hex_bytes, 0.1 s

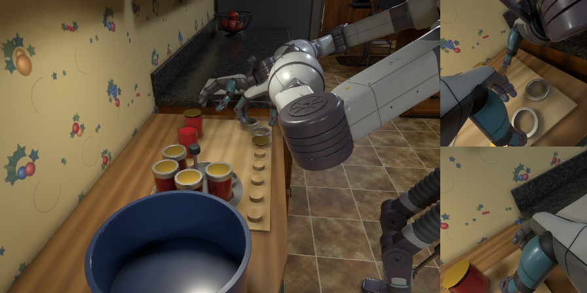R -52 466 1142, -61 58 -53, -66 0 75, 78, tips 22 9 153, 30 107 155, 6 107 154. L 117 484 1023, -1 100 1, 94 1 -34, 76, tips 21 -10 153, 34 -107 155, 9 -106 154. Base. Camera 551, -2 50 87, 100 4 0

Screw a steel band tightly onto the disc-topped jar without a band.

80080080080080080058680080080080080080080080080080080C80D8027F07F75AC800800800800800800800800800800800800
